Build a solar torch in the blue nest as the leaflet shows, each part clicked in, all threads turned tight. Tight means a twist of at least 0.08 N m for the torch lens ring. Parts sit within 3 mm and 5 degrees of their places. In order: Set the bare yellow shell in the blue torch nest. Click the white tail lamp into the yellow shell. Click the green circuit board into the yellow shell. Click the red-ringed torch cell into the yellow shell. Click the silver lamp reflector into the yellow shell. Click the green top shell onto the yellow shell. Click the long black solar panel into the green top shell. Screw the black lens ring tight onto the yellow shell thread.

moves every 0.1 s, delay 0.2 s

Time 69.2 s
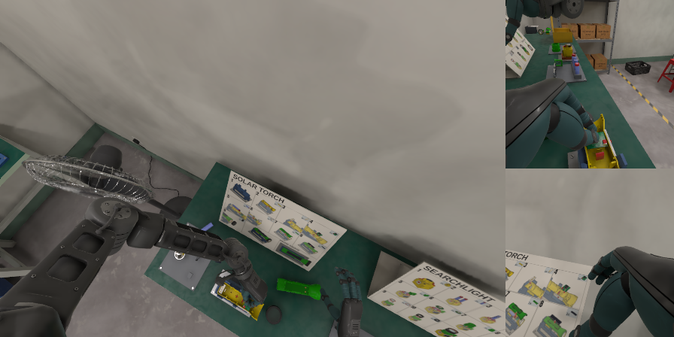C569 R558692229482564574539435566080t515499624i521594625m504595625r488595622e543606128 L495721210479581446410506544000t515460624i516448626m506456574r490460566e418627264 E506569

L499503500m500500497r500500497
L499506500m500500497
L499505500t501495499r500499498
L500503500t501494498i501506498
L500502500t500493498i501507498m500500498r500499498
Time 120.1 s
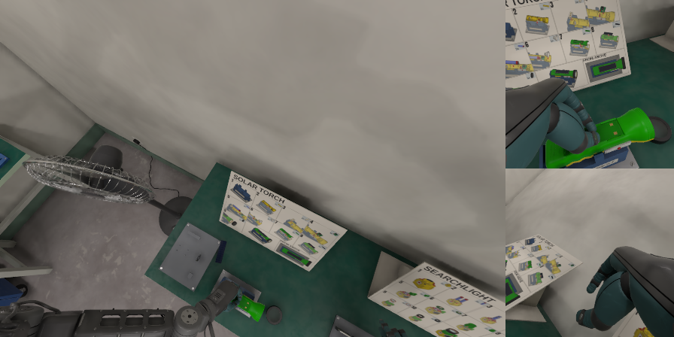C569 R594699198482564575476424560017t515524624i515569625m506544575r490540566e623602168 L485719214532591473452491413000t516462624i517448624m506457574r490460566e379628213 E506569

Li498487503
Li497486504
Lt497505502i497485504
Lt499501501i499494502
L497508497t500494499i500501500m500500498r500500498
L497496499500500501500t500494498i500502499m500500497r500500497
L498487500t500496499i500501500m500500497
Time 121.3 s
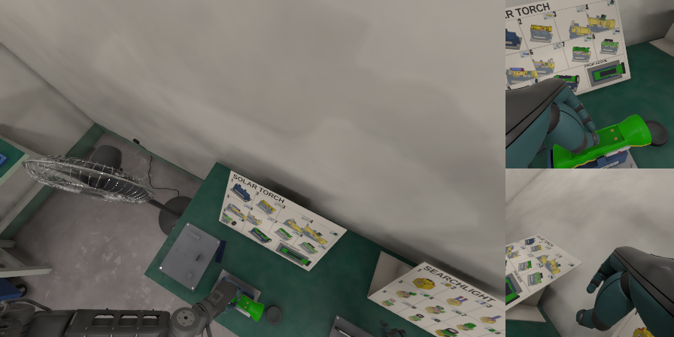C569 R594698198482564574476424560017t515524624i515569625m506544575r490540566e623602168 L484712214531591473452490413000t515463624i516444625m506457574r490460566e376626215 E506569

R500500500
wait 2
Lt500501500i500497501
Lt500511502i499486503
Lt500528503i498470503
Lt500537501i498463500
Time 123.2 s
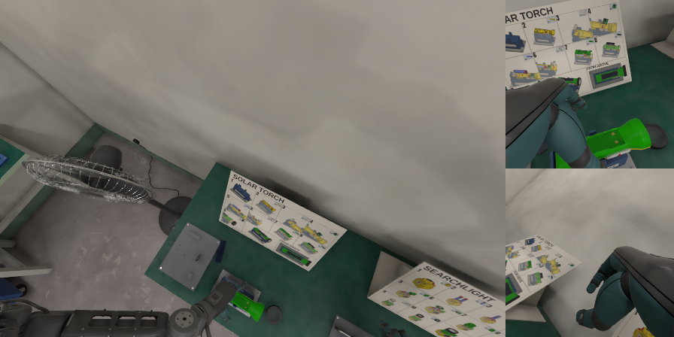C569 R594698198482564574476424560017t515524624i515569625m506544575r490540566e623602168 L484709215532591474455490411062t515505624i515400626m506457574r490460566e375625215 E506569

L490498516505474504500t501488484i500508489
L490500518505472506500t501490487i500510485
L489503518505470507500i501511483
L490505518504470507500i501510491
L490508518503470507500t501496499i501504496
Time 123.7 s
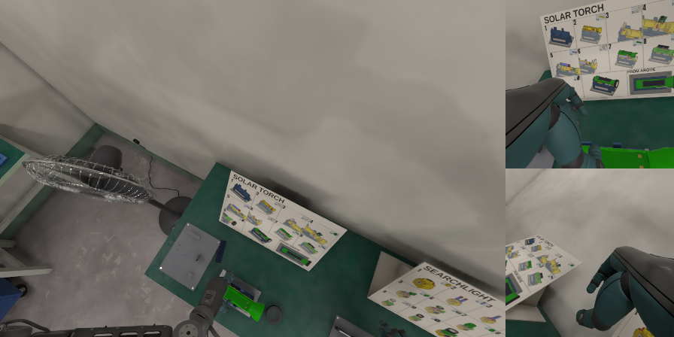C569 R594698198482564574476424560017t515524624i515569625m506544575r490540566e623602168 L479708223532595494496495400031t516484608i515419614m506457574r490460566e377626205 E506569

L490509519503471507500t500497500i500504500
L490511519502471507500i500502499
L490512519501471508500t500499500i500502500
L491514520500470508500i500502499
L491516520499470508500t500501500i500500501e539517496
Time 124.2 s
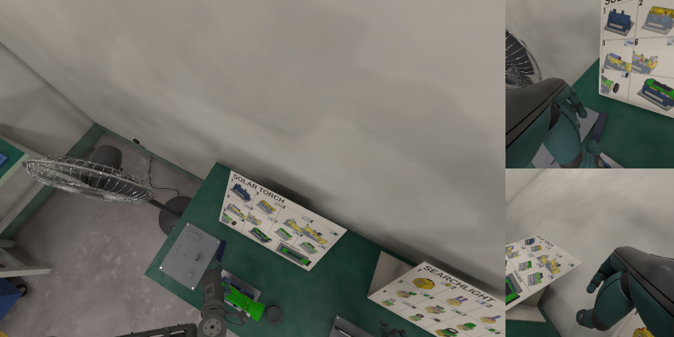C569 R594698198482564574476424560017t515524624i515569625m506544575r490540566e623602168 L473713234518598513548503412023t516480607i516427608m506457574r490460566e390635195 E506569

L491520520498471507500t500499500i500502500r500500499
L490524522498471507500t500499500i500499500r500501500
L490530522497471507500t500499500r500500501e551514498
L491537521496472506500r500500501e554512504
L493543515496477505500t500501500e549509514
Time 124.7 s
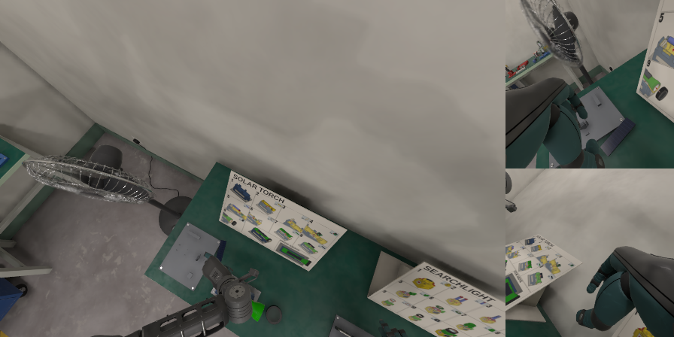C569 R594699198482564574476424560017t515524624i515569625m506544575r490540566e623602168 L467723245497599514586510449021t516479606i517428608m506457574r490460566e410643193 E506569

L494545512497483503500e540507523
L496535506498490502500e527504519
L498522502e514502512
L499510499
L499504500
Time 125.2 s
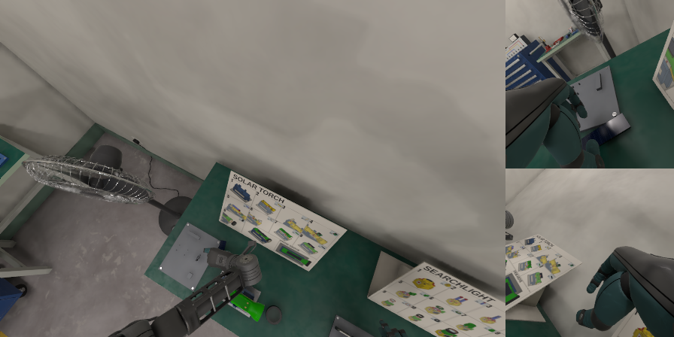C569 R594698198482564575476424560017t515524624i515569625m506544575r490540566e623602168 L464743251487599506597514479022t516479606i517427607m506457574r490460567e433648200 E506569

hold
L500500500
hold
L501502500
L501505501500499500500
L501506501
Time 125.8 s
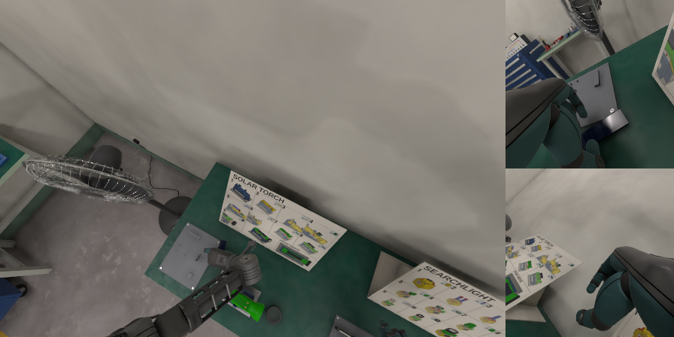C569 R594698198482564574476424560017t515524624i515569625m506544575r490540566e623602168 L464745251487599506597514478023t516479606i517427607m506457574r490460567e435648201 E506569

L500505501501499499500
L499506500
L499506500500500500500
L500505500
L500500500500500500500
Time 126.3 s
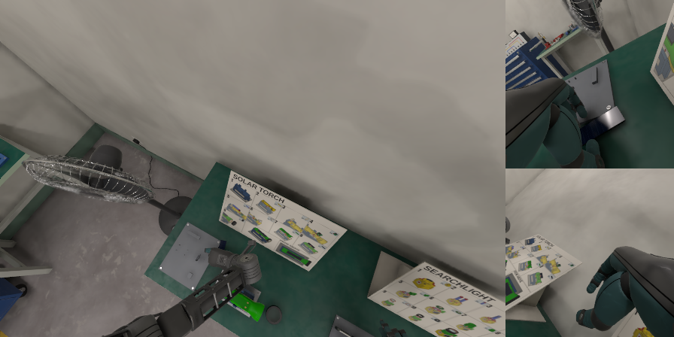C569 R594698198482564574476424560017t515524624i515569625m506544575r490540566e623602168 L464748251487599506597514480023t516479606i517427607m506457574r490460567e437648202 E506569

hold
Lt501501501
hold
L500500500
hold
Lt501495500i500505500
hold
Li501505500
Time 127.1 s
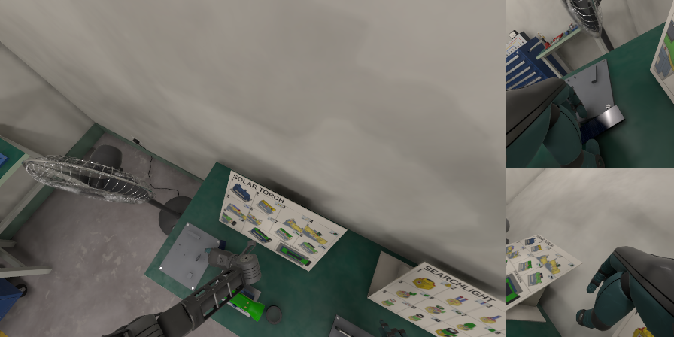C569 R594698198482564574476424560017t515524624i515569625m506544575r490540566e623602168 L464748251487599506597514479022t516479606i517427607m506457574r490460567e437648202 E506569

Li500505500
Lt500499500i500505500
Lt500499500i500505500
Lt500497500i500505500
Lt500496500i500505500
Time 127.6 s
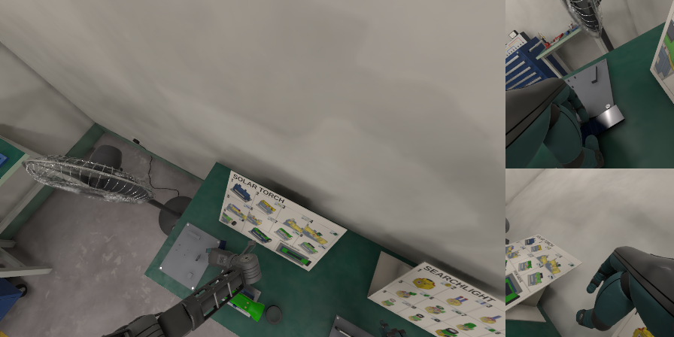C569 R594698198482564574476424560017t515524624i515569625m506544575r490540566e623602168 L464748251487599506597514479013t517474606i518435607m506457574r490460567e437648202 E506569

Lt500499500i500501500
Lt500498499i500503499m500500499r500500498
Lt501497498i501504498m500500497r500500497
hold
Lt501496498i501505498m500500497r500500497
Lm500500497r500500497
Lm500500497
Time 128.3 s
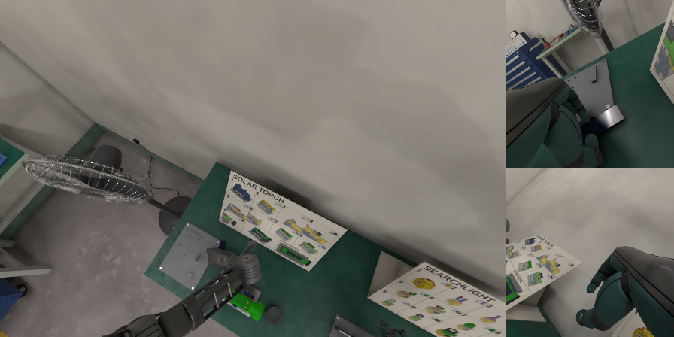C569 R594698198482564574476424560017t515524624i515569625m506544575r490540566e623602168 L464748251487599506597514479010t518472607i518436608m506457571r490460564e437648202 E506569

L500498500m500500497r500500497
L500491500
L500481500m500500497r500499498
L500466500500501500500
L500452499500503500500e475497482
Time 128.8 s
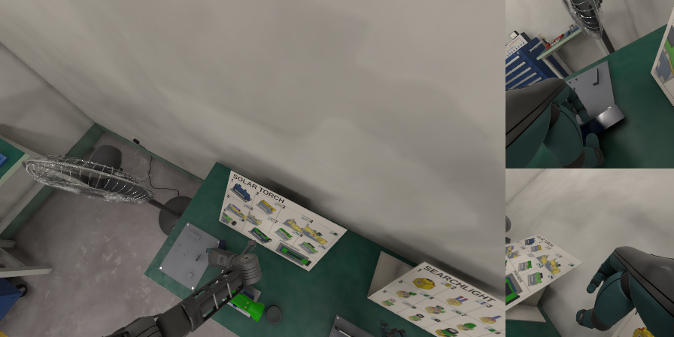C569 R594698198482564574476424560017t515524624i515569625m506544575r490540566e623602168 L464744251487599506597514479010t518472607i518436608m506457566r490460559e435648200 E506569

L503444494499508500500t499497498m500499499r500499499e469495480
L505445489499515499500e467493481
L508456483499523499500e466490481
L510468480499528499500e469488479
L511479479498531499500e470488484
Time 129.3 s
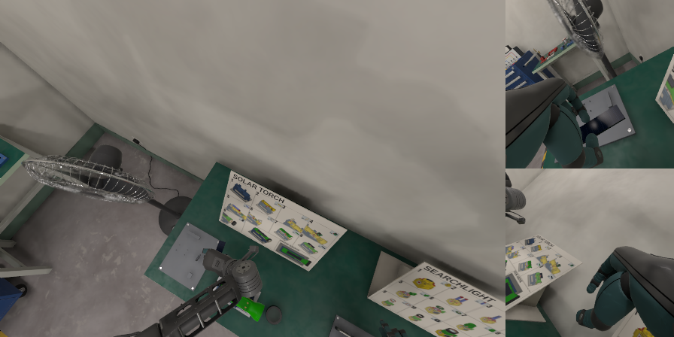C569 R594698198481564574476424560017t515524624i515569625m506544575r490540566e623602168 L465720248490599507593512464011t518472607i518436608m506456564r490458558e423646192 E506569

L511486479498531498500e468489493
L510491480498531498500e467490501
L510494479498530499500e469491504
L511496479498530499500e472491507
L511497480498530499500
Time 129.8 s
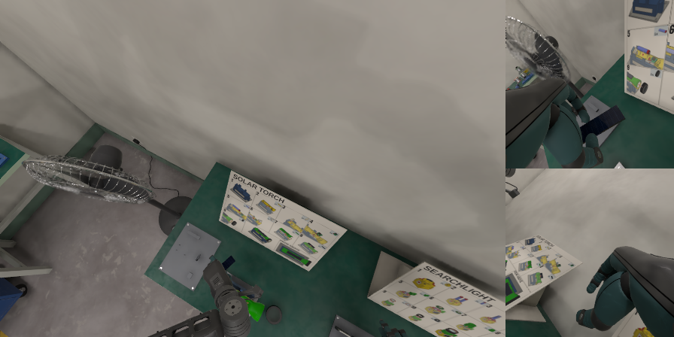C569 R594698198481564574476424560017t515524624i515569625m506544575r490540566e623602168 L471711237496600508560508420011t518472607i518436608m506456564r490458558e406640186 E506569

L510498480498530499500
L510499480497530500500
L511500480497530500500
L511502481497530500500
L511504480498530500500
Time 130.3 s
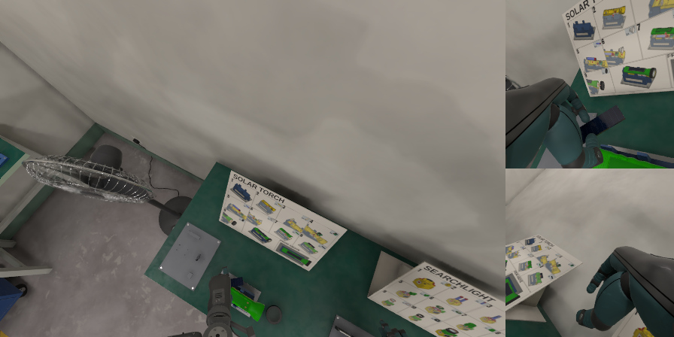C569 R594698198481564574476424560017t515524624i515569625m506544575r490540566e623602168 L477710226500600504510504401011t518472607i518436608m506456564r490458558e393635191 E506569

L511507480498530501500
L510514481498527501500
L508519486498522500500
L504519492499513500500
L501516497e503504507
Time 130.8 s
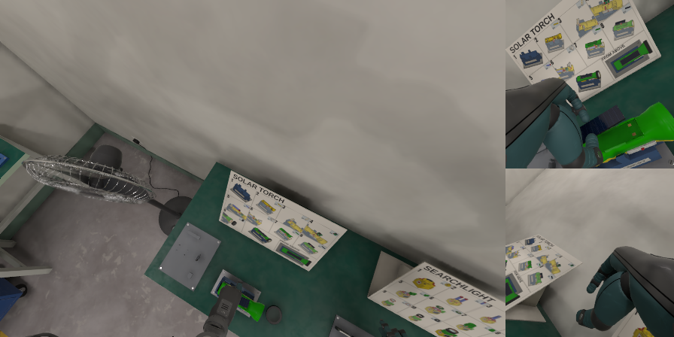C569 R594698198482564574476424560017t515524624i515569625m506544575r490540566e623602168 L482714216500600501459501409011t518472607i518436608m506456564r490458558e386633198 E506569

hold
L501503501
L500500500
hold
L500500500500500499500
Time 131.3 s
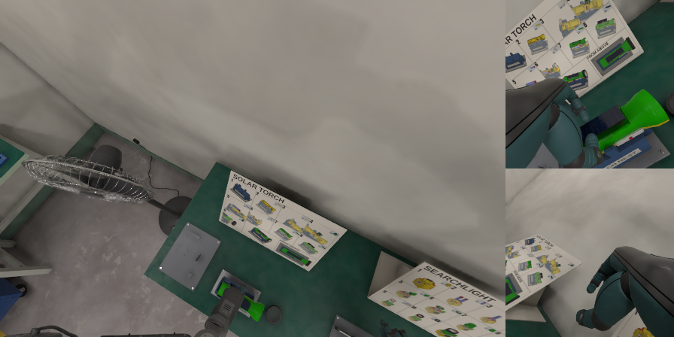C569 R594698198482564574476424560017t515524624i515569625m506544575r490540566e623602168 L483719214500600500452500412011t518472607i518436608m506456564r490458558e387634201 E506569

L500501500500501497500
L499503500501501496500
L498504501501501496500
L499505500
L500504500
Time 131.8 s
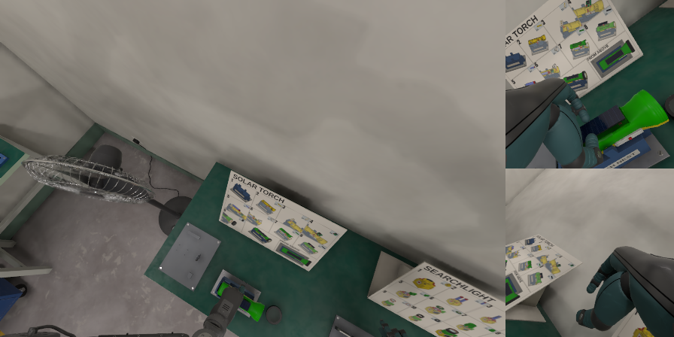C569 R594698198482564574476424560017t515524624i515569625m506544575r490540566e623602168 L483720214504600501451503413011t518472607i518436608m506456564r490458558e386633201 E506569

L500503500
L500502500
L500502501
hold
L500500500t499498499i501504498
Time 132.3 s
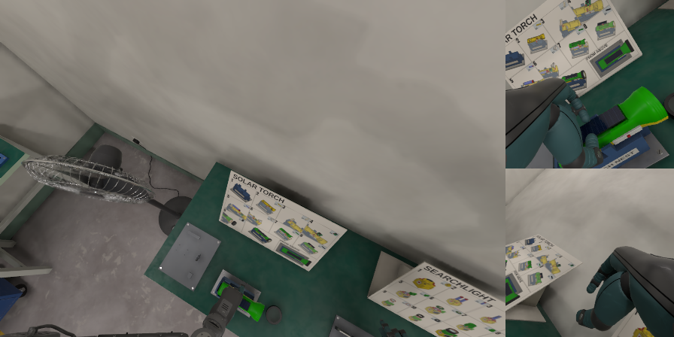C569 R594698198482564574476424560017t515524624i515569625m506544575r490540566e623602168 L483722214505600501451503413011t518472607i518436608m506456564r490458558e386633202 E506569

Lt500499500i500501500
Lt500502500i500498500
Lt500504500i499496500
Lt499505500i499494500
Lt499503500m500501505r500501504
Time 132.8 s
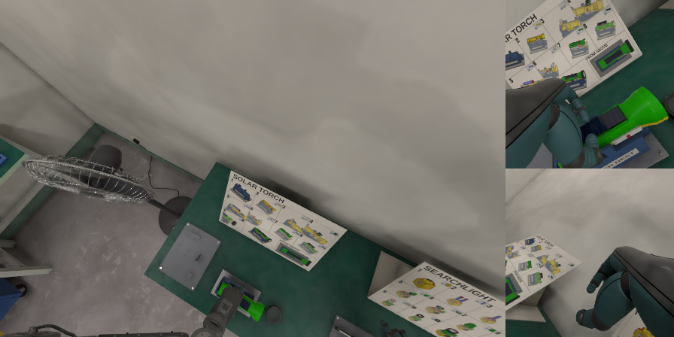C569 R594698198482564574476424560017t515524624i515569625m506544575r490540566e623602168 L483722214505600501451503413012t518473607i518436608m506456564r490458558e386634202 E506569

Li500498499m500501507r500501505
Lm500501507r500501506
L500499500t500499499m500500505r500501504
L500497500
L500496500r500500502
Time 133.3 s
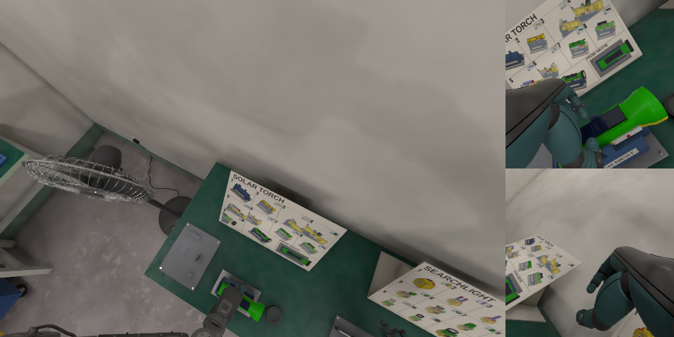C569 R594698198482564574476424560017t515524624i515569625m506544575r490540566e623602168 L483722214505600501451503413018t517476607i517431608m506457572r490459564e386634202 E506569

L500496500m500500501
L500496500t501495500i501505500
L502498499
L503500498i500505500
L505502498t500498500i500505500
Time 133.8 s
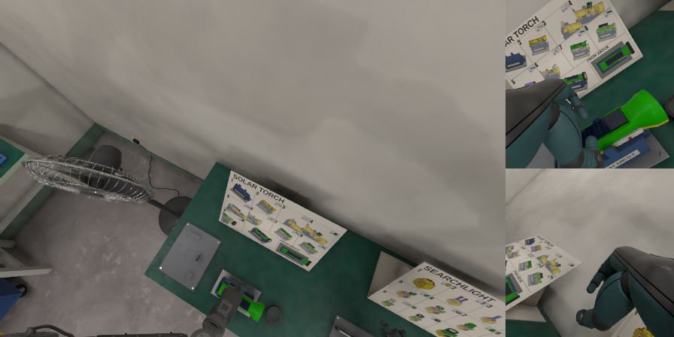C569 R594698198482564574476424560017t515524624i515569625m506544575r490540566e623602168 L483720214505600501451503413014t517473606i518433608m506457574r490460566e386633202 E506569

L504502499i500505500
L502501499t500498500i501505500
Lt500497500i501505500
Lt500496500
Lt500496500i500503500
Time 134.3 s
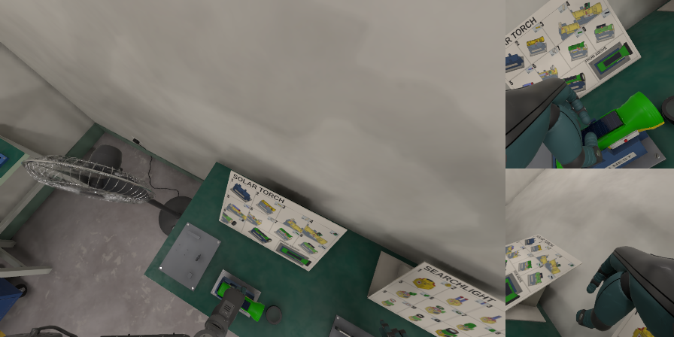C569 R594698198482564574476424560017t515524624i515569625m506544575r490540566e623602168 L484721214505600501451503413006t517469606i518440608m506457574r490460566e387634201 E506569

Lt500496500
Lt500497500
Lt500497500
L500501500t500500499i500502499r500500499
L500504500t500501500i500501500r500501500
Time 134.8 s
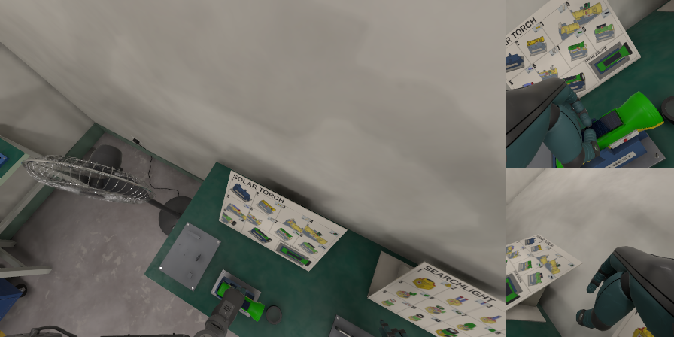C569 R594698198482564574476424560017t515524624i515569625m506544575r490540566e623602168 L484721214505600501451503413000t517464606i519444608m506457574r490460566e387634201 E506569

L500506500t500499499i500503499m500500499r500500499
L500507500t500501500i500499500m500499500r500500501
L499507500t500498500
L498508500
L498508500t500501501m500500501
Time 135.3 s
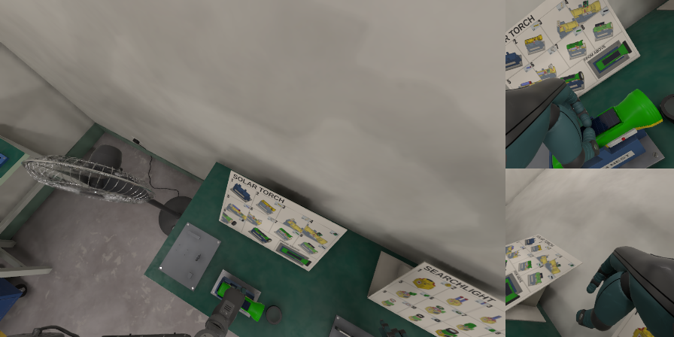C569 R594698198482564574476424560017t515524624i515569625m506544575r490540566e623602168 L485723214506600501451504413000t518463605i519445607m506457573r490460566e388634201 E506569

Lt500499500i500502500m500500499r500500498
Lt500498500i500503500m500500497r500500497
hold
Lm500500497r500500497
Lm500500497r500500497
hold
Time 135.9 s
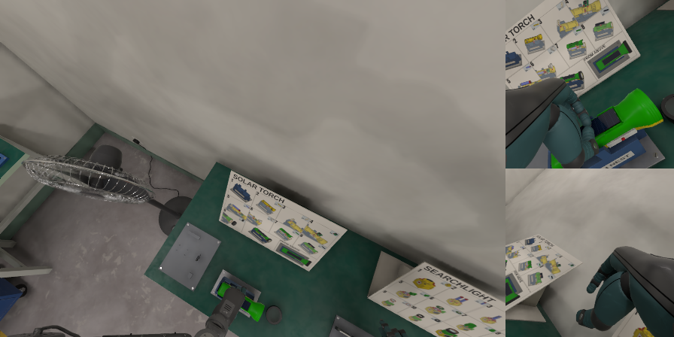C569 R594698198482564575476424560017t515524624i515569625m506544575r490540566e623602168 L485723214506600501451504413000t517461604i519446605m506456571r490460564e388635201 E506569

Lm500500497r500500497
hold
R499501500t500492500i500509500 L498505498m500500498
R496507500499500500500t500480500i500521500 L498501499500500500500t501501502i500499502m500500501r500500501
R488514500496499499500t500479500i500521500 L498496499499500499500t500502502i499497502m500501505r500500505
R474520500492498498500 L497491500499498498500t500503502i499495502m500500505r500501506
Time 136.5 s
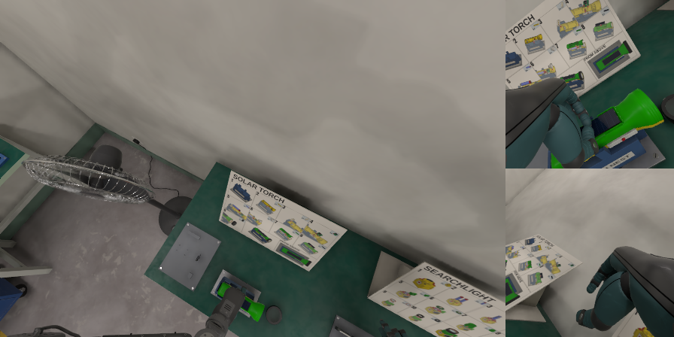C569 R594698198482564574476424560019t515523625i515571625m506544575r490540566e623602168 L485723214506600501451504413000t517461604i519446605m507456567r490460559e388635201 E506569

R462524501488497497500 L497487502498494496500r500500505
R453526501485496496500i500501500 L496487502496489492500t500502501m500500502
R448525501484495495500 L494489502494485488500t500505500i500496500m499500502
R445524501483495494500 L494492502493481485500t500504500
R445523501483495494500 L493496502494480484500m500500502
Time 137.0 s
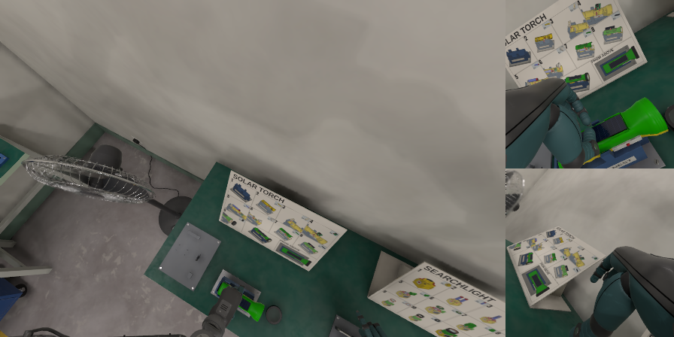C569 R579709198482576563470435570050t515502624i515591625m506544575r490540566e621605167 L484718214513599499459504409000t518464606i518442608m507456572r490460566e385632200 E506569

R446522501483495494500 L493498502496480483500m500500501
R445522501483495494500e487515497 L493500502497480483500
R444522502483495493500 L493502501498481484500
R445522502483495493500 L495503501499484486500
R446521500483495493500 L497504500499488490500
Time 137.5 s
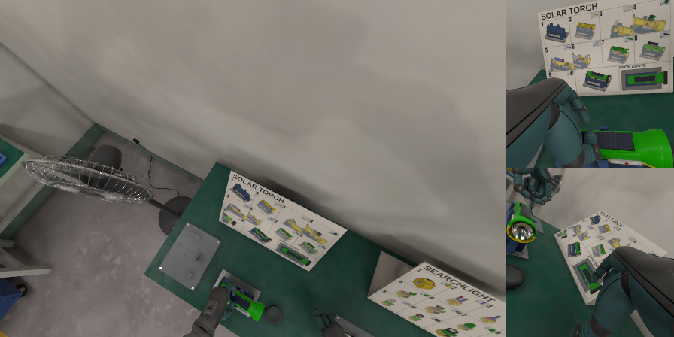C569 R551723198487593535458463583050t515502624i515591625m506544575r490540566e616611165 L481716215541591499494501400005t517467606i518438608m506457574r490460566e381628196 E506569

R449520501484495493500 L498504500500493494500
R456517502487496494500e468522490 L499503500500497498500
R465514501490496496500
R477511500493497497500
R487508500496498498500
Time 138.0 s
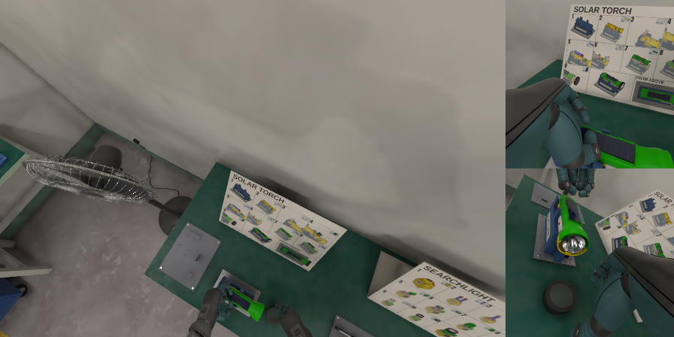C569 R524734198497600507449492586050t515502624i515591625m506544575r490540566e600623158 L480718216555584506512500401005t518467606i518438608m506457574r490460566e382628193 E506569

R494505499498499498500
R499502500499500499500
hold
hold
R502504501
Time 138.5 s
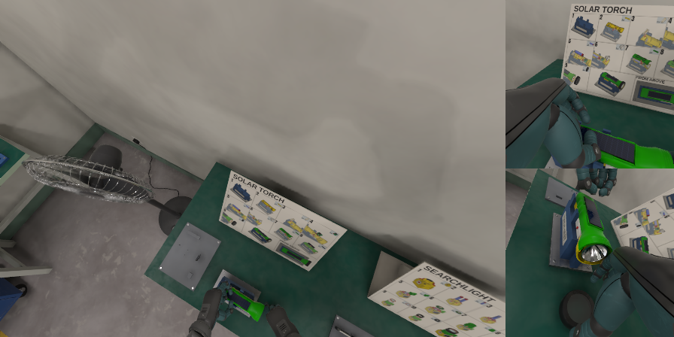C569 R517737198500600500446500584050t515502624i515591625m506544575r490540566e594627159 L480717216554584506512500401005t518467606i518438608m506457574r490460566e382628193 E506569

R502508501
R502511501
R501513500i500499500
R501512500t500505500i500494500m500500499r500500499
R500509500t500503500i500497500m501500500r499500500
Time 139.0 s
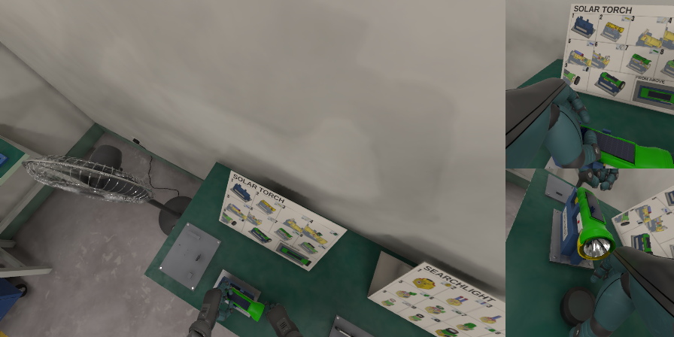C569 R518741198500600500447500585050t515502624i515591625m506544575r490540566e593628160 L480717216554584506512500401005t518467606i518438608m506457574r490460566e382628193 E506569

Rt500506500i500494500m500500499r500500499
Rt499500500i500501500m500500501r500500501
Ri500502500
Rt500504500i500495500
Rt500504500i500495500
Ri500495500m500500499
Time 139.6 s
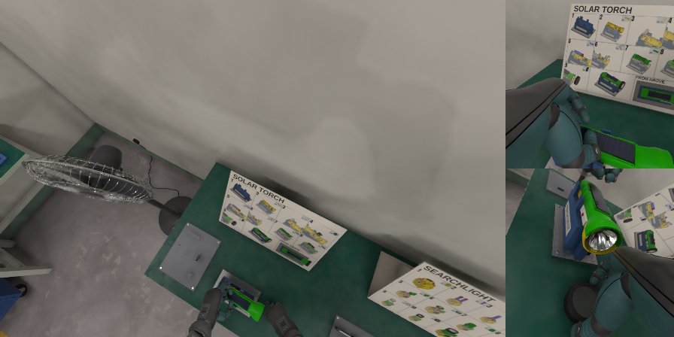C569 R518744198500600500447500585045t515506625i515587625m506544575r490540566e591630160 L480717216554584506512500401005t518467606i518438608m506457574r490460566e382628193 E506569

Rt500503500i500495500
Rt500503500
Rt500501500i500498500r500500499
Rt501507500i501493500m500500498r500500498
Rt501513499i501488499m500500497r500500497
Rt501515499i501486499m500500497r500500497
Rt501516498i501485498m500500497r500500497
Rm500500497r500500497
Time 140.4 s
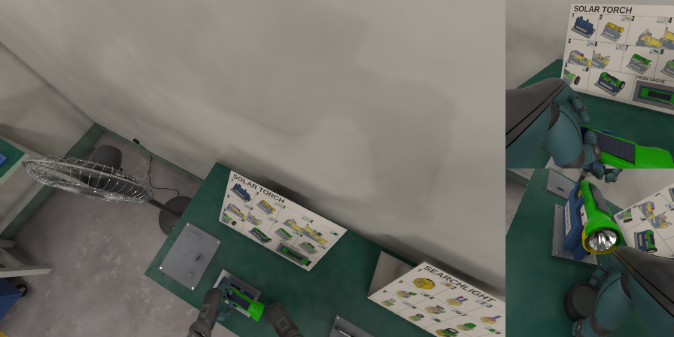C569 R518744198500600500447500585037t515510625i515581626m506544572r490540565e591630160 L480717216554584506512500401005t518467606i518438608m506457574r490460566e382628193 E506569

Rm500500497r500500497
Rm500500497r500500497
R500498500499501501500
R500494501497504502500m500500497r500501497
R500490502494508504500
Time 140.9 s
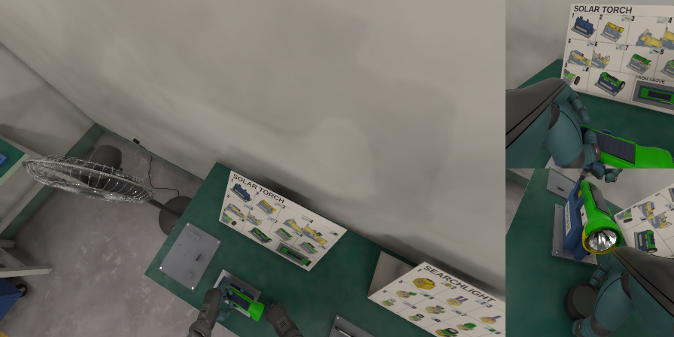C569 R518744198500600500447500585036t515511624i515580625m506544568r490540560e591630160 L480717216554584506512500401005t518467606i518438608m506457574r490460566e382628193 E506569

R500488502490512508500t500515499m500500497
R500488502487516511500m500501498r500501499
R500488502485519513500
R499489502485520515500
R500491501486520517500r500501499
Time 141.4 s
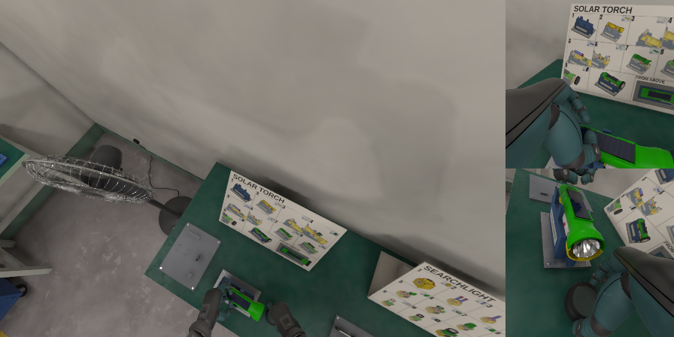C569 R517739198488598487461507592037t515510624i515580625m506544564r490541557e595628160 L480717216554584506512500401005t518467606i518438608m506457574r490460566e382628193 E506569

R501492501488520518500
R501493501489520518500
R500494500491520518500
R499495500492521519500
R499496498493521520500
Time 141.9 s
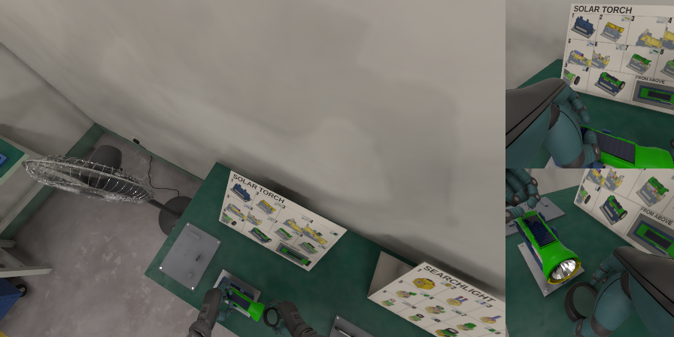C569 R516734199452584476492523597037t514510624i515580625m506545563r490543556e598624158 L480717216554584506512500401005t518467606i518438608m506457574r490460566e382628193 E506569

R500496499495520521500e464493468
R500496498497520521500
R500496499499521520500
R498497498500520521500e455501484
R497497498501520521500e453505490
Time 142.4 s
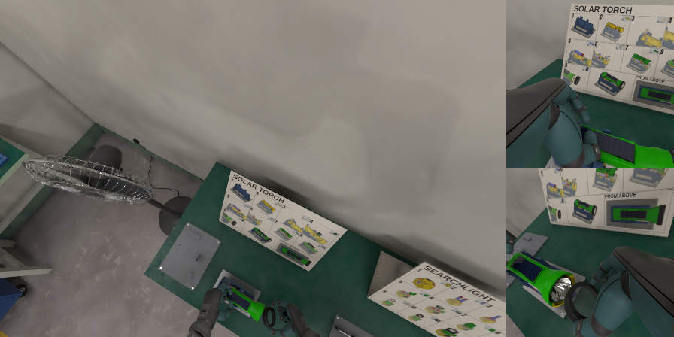C569 R515730199419558492516535592037t514510624i515580625m506545563r490543556e583621143 L480717216554584506512500401005t518467606i518438608m506457574r490460566e382628193 E506569

R497497498503520521500
R496498497504520521500
R496498498505519520500
R496499499506518518500
R497500499506515514500t502516499m500500499
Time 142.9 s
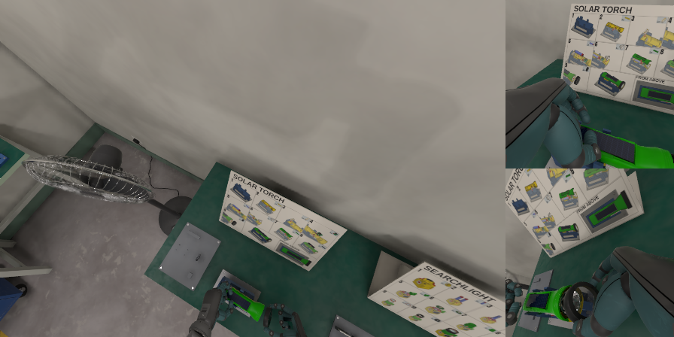C569 R513727199407520530535543583037t514510624i515580625m506545563r490543556e558625141 L480717216554584506512500401005t518467606i518438608m506457574r490460566e382628193 E506569

R498502500505510509500
R499502500503505505500
hold
hold
R500500500
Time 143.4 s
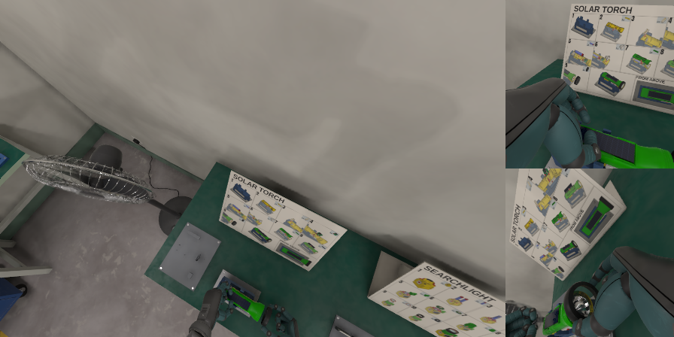C569 R512727199412500548543543579037t515511625i515580625m506545562r490543556e551631148 L480717216554584506512500401005t518467606i518438608m506457574r490460566e382628193 E506569

hold
R499501500500500499500
R497502500502500497500
R496503500504500496500
R495502501505500496500
R495500502504500497500
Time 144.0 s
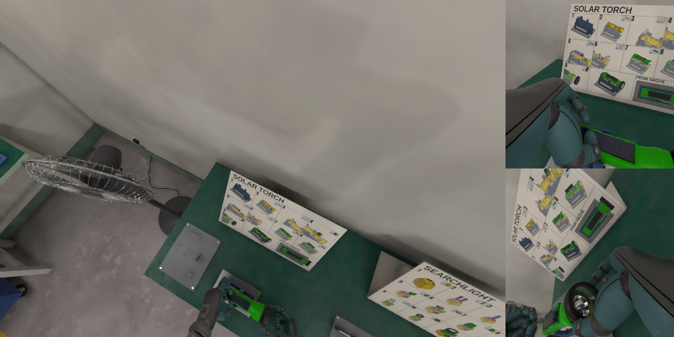C569 R511727199412501548544541580037t515511625i515580625m506545562r490543556e550632149 L480717216554584506512500401005t518467606i518438608m506457574r490460566e382628193 E506569

R495500503503500499500
R495500503
R495500503
R495500503
R495500503
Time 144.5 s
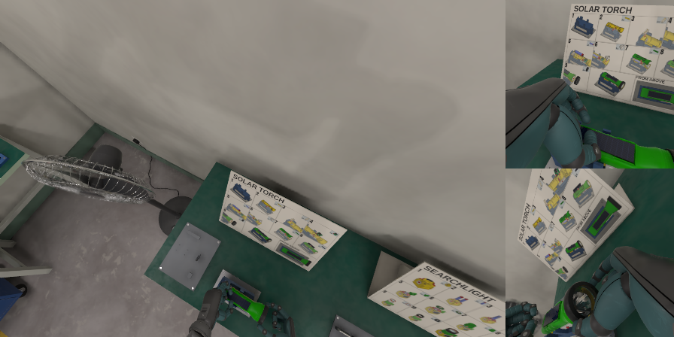C569 R509727200413501549546535582037t515511625i515580625m506545562r490543556e548634152 L480717216554584506512500401005t518467606i518438608m506457574r490460566e382628193 E506569

R496500503
R497500502
R498500501
R498500501
R498500501
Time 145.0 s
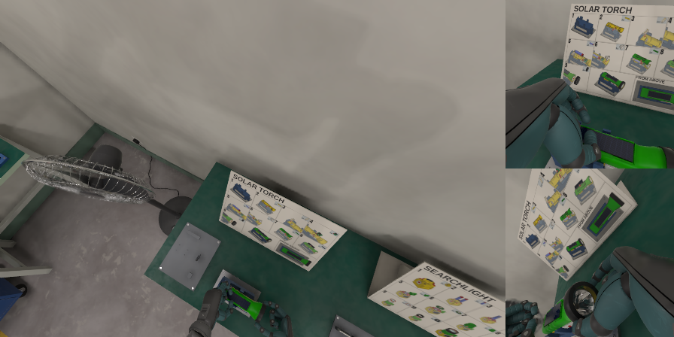C569 R507728201413501548546535582037t515511625i515580625m506545562r490543556e547634152 L480717216554584506512500401005t518467606i518438608m506457574r490460566e382628193 E506569

hold
R498500501
hold
Rt500515498 Lt500498500i500502500
L501504500t500495500i500505500
L503510501t500497500i500503500
L504513501t500499499i500502499m500500499r500500499
L502513501t500500501i500501500m501500500r500500501
L500510500t500501499i500503499m500500499r500500499
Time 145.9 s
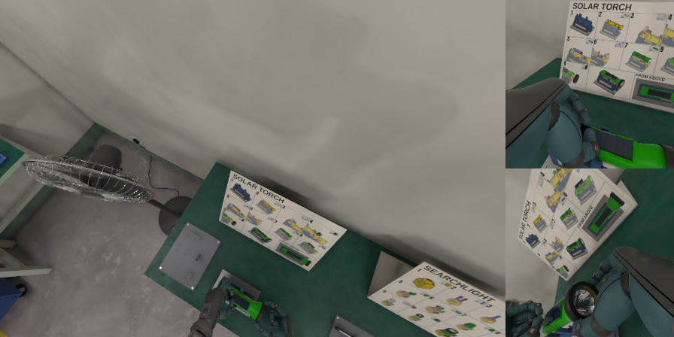C569 R507728202413501549546535582037t515510624i515580625m506545562r490543556e547634152 L481720216554584506512500401000t518464606i518442608m506457574r490460566e383629193 E506569

L500508500t500502501i500501501
L499507500t500501500i500501500m499500500r500500499
L499505499t500498500i500502500m500500499r500500499
Lt499497500m500500497r500500497
hold
Lt499498500m500500497r500500497
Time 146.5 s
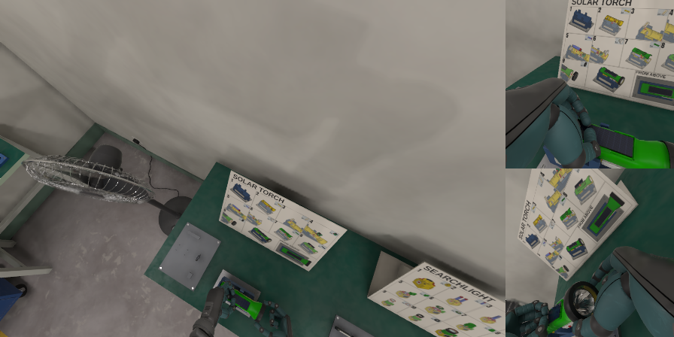C569 R507728202413501549546535582037t515510624i515580625m506545562r490543556e547634153 L482723216555583507512500401000t519464605i519443606m506457573r490460565e385631193 E506569

Lm500500497r500500497
R498500500499500500500
R497500500488500506500t500514499i501487498 Li500501501m500500497r500499497
R498500500473500515500
R498500500461500521500t500514499i501488499 Lm500500497
R498500500455501524500t500513499 Lt499499501i500501501m500499498r500499499
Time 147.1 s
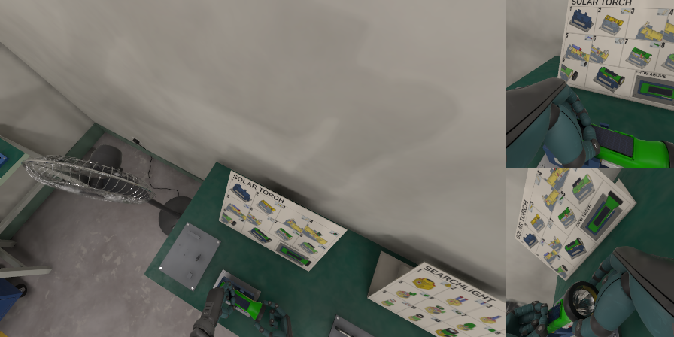C569 R507728202413501548545541579037t515510624i516580625m506545562r490543556e547632150 L482723216555584507512500401000t519463604i519445605m506456568r490459559e385631193 E506569

R498499501454501524500
R497499501455501524500i500489499
R497498501458501523500
R497499500461500521500
R497499500463500520500
